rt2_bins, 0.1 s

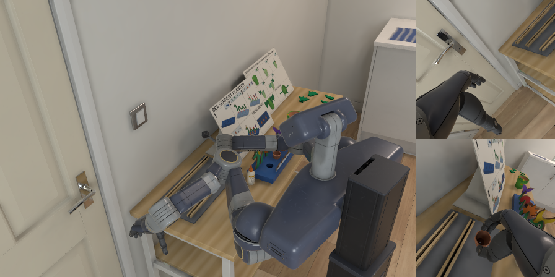R 641 -210 841, 33 9 -94, 26 -97 0, 33, tips 15 22 124, 24 70 125, 6 70 125, -10 42 56, -22 42 51. L 398 340 950, 0 0 -100, -100 0 0, 96, tips 15 12 123, 21 -106 124, 4 -106 125, -13 -107 122, -28 -104 102. Base. Camera -373 765 1891, 63 -55 -55, -69 -72 -5

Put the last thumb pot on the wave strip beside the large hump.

0 128 128 137 128 128 128 206 128 128 128 128 128 128 128 128 128 128 128 128 128 128 128 128 128 128 128 128 128 0 128 128 128 128 128 128 128 128 128 128 128 128 128 128 128 128 128 128
